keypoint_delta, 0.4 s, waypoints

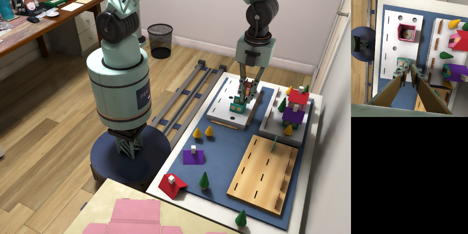R 279 717 948, 0 100 0, 90 0 -43, 13. Camera 1629, 0 66 75, 100 0 0

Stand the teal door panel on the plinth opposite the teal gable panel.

R510452477495500501502500497
